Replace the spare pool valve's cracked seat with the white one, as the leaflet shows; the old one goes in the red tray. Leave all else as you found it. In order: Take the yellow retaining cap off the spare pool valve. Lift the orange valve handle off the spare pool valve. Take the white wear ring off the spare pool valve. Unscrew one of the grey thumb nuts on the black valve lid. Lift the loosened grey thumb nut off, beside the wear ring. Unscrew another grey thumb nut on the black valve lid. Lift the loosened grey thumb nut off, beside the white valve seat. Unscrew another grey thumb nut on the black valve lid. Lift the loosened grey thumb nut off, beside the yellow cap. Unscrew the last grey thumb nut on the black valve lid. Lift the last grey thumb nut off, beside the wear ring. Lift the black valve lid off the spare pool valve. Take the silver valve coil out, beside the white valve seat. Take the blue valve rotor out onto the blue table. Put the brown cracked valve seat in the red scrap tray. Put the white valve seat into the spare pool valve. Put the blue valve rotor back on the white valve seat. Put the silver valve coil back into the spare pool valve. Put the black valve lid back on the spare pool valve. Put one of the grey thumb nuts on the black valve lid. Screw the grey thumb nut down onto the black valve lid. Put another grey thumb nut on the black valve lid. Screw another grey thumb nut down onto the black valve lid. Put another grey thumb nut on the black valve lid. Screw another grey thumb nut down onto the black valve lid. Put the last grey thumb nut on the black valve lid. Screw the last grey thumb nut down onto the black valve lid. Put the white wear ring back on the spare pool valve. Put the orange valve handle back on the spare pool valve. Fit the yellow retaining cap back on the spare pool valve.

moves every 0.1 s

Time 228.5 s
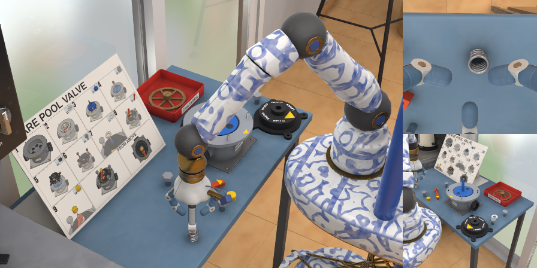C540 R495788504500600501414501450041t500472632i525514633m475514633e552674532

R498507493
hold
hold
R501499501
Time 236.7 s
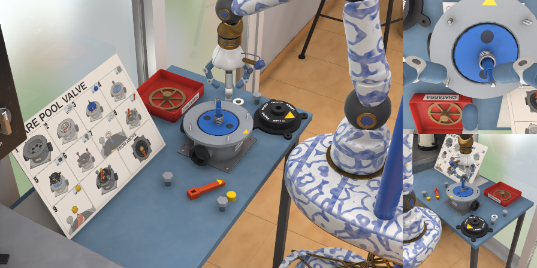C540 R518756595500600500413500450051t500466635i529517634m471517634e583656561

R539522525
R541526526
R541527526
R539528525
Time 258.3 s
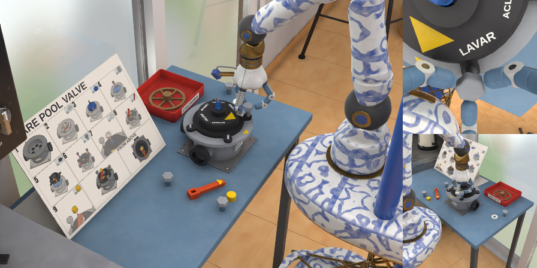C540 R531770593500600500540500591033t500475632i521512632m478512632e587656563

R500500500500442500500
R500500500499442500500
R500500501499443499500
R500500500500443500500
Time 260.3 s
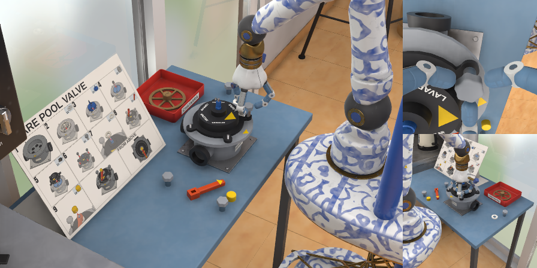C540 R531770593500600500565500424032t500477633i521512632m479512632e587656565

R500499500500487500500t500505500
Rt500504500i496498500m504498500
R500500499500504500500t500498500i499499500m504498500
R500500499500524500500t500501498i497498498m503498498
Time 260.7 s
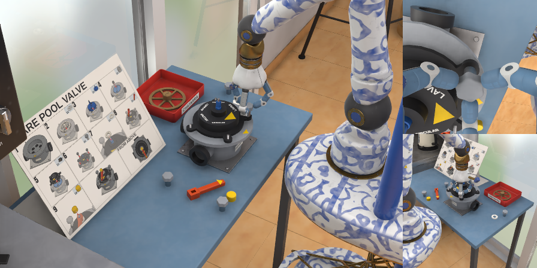C540 R531770593500600500563500422026t500478633i518510633m482510633e587656565

R500500500500546500500t500505496i493496495m507496495
R500500501500555500500t500508495i489495493m509494493
R500500500500557500500t500507496i490495494m508494494
R500500500500558500500
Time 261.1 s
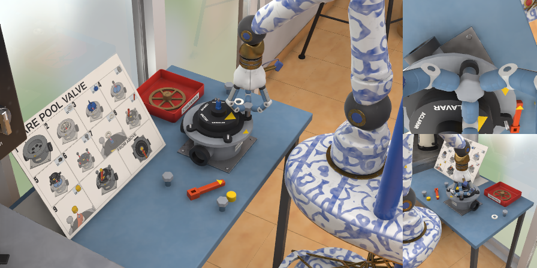C540 R531770593500600500486500401023t500480631i517509631m483510631e587656565

R500499500500557500500t500506497
R500499500500558500500i492495495
R501499500501558500500
R501499500500557500500
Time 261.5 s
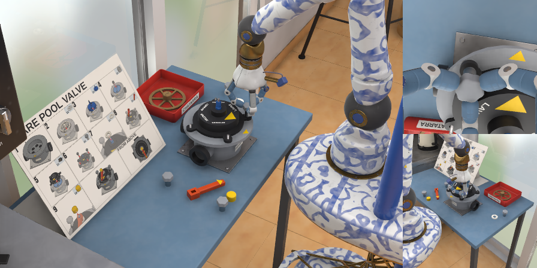C540 R531770593500600500415500447023t500480632i517509631m483510631e587656564

R501500500500558500500
R501500500500558500500
R501499500500557500500
R501499500500558500500
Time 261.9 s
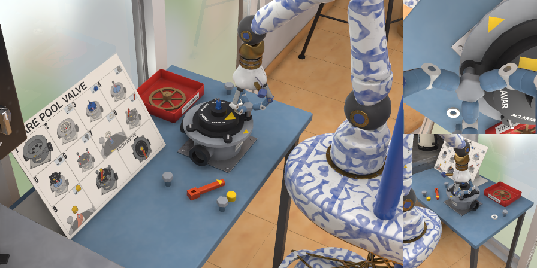C540 R531770593500600500405500531023t500480631i517509631m483510631e587656564

R501500500500557500500
R501500500500558500500
R501499499500558500500
R501499500500558500500
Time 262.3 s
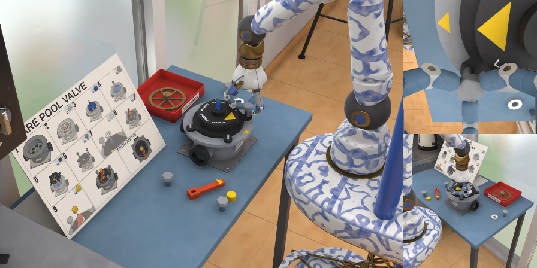C540 R531770593500600500462500593023t500480632i517509631m484510631e586656563

R501500499500557500500m507493495
R500500499501557500500
R500499499501558500500
R500499499500558500500
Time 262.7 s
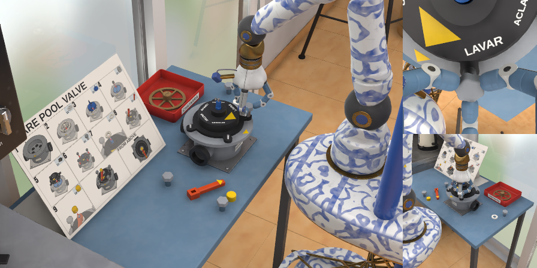C540 R531770593500600500546500589023t500480632i517509631m483510631e586656563

R500500499500558500500
R500500500500558500500
R500500499500558500500
R500500499501557500500
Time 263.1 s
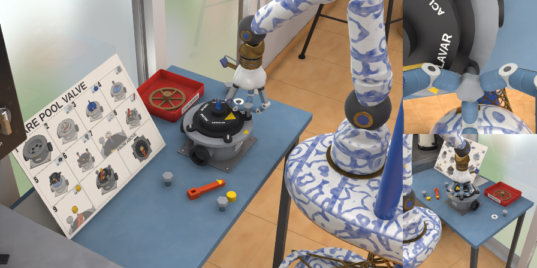C540 R531770593500600500598500522023t500480631i517509631m483510631e586656563

R500500500501553500500
R500499500500533500500
R500499500500512500500
hold
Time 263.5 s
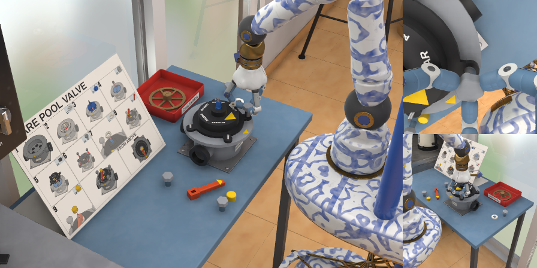C540 R531770593500600500598500481023t500480632i517509631m483509631e586656562

R500500500500500500500
Rt500504498i493496496m505495496
R500499500t500501499i498499499m502498499
R500499500500499500500t500499500i501500500m499500500
R499499500500498500500t500499500i501501500m499501500
R499500500500494500500t500498500i501501500m499501500
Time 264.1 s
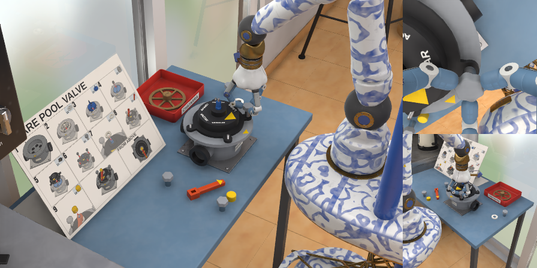C540 R531770593500600500599500483026t500478632i518510632m482510632e586656562

R500500500500475500500t500498500i502501500m498501500
R500500500500454500500t500497500i503501500m497501500
R500500500500444500500
R500500500500441500500
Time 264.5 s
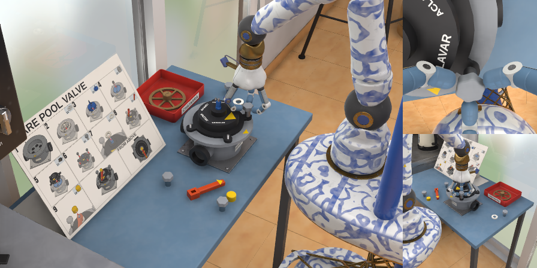C540 R531770593500600500591500541032t500476632i521512632m479512632e586656563

R501499500500442500500i501501500m499501500
R501499500500442500500
R500500500500442500500t500500501
R500500500500441500500t500500501
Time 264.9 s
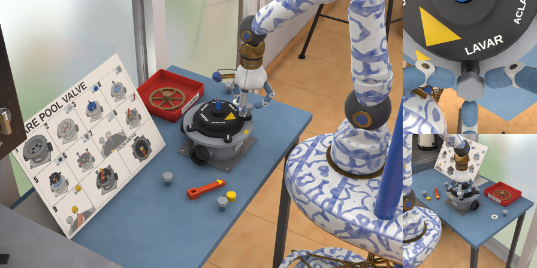C540 R531770593500600500527500596034t500475632i522512632m478512632e587656563

R500500500500441500500
R500500500500441499500
R499500500500442499500
R500500500499442500500
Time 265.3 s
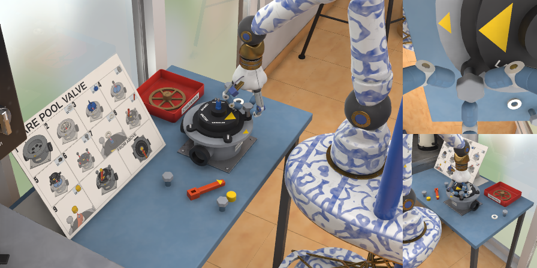C540 R531770593500600501443500582034t500475633i522512632m478512632e586656563

R500500500499441500500
R500500500500441500500
R500500500500442500500
R501499500500442500500i500500501
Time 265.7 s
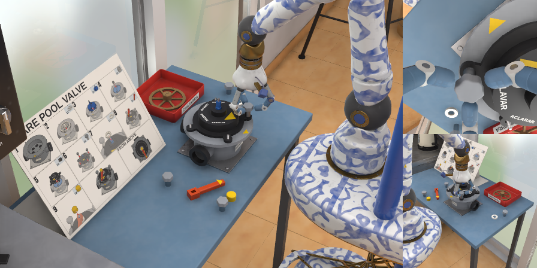C540 R531770593500600500400500508034t500475633i522512632m478512632e587656564

R500499500500441500500
R500500500500441500500
R500500500500441500500
R500500500500441500500
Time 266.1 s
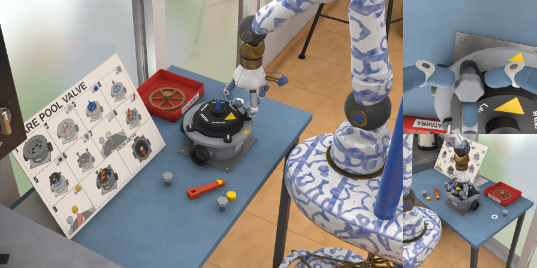C540 R531770593500600500432500427034t500475633i522512633m478512632e587656564

R500500500500442500500
R500500500500441500500
R500500501500442500500
R500500500500445500500t500503500i497498500m502499501
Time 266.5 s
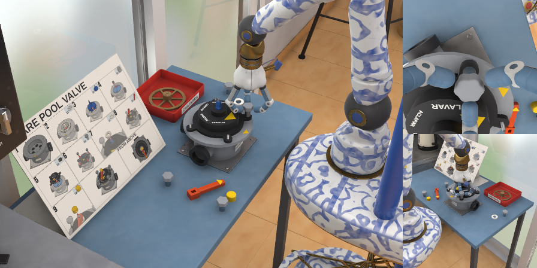C540 R531770593500600500513500401034t500475633i522512633m478512632e587656565

R500500500500466500500t500505500i495497500m504498501
R500499500500488500500t500505500
Rt500504500i495497500m505497500
R500500500500504500500t500498499i499500499m505497499
